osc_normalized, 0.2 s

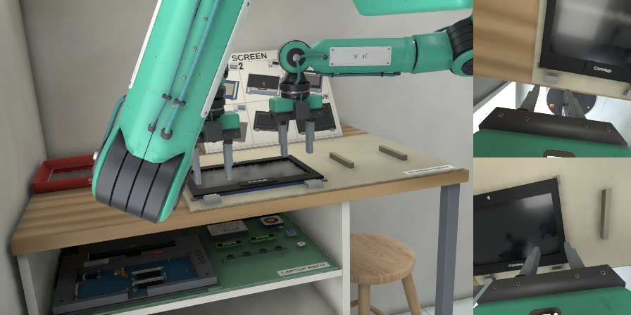R 510 3 64, 0 1 -100, -13 -99 -1, 50. L 430 233 64, 0 0 -100, -13 -99 0, 50. Base. Camera -428 508 342, 90 -34 -26, -37 -93 -7

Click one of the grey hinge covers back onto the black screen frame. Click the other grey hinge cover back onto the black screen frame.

[-0.262, 0.034, 0.004, 0.000, 0.000, 0.000, 0.09, -0.010, 0.016, 0.001, 0.000, 0.000, 0.000, 0.08, 0.000, 0.000, 0.000]
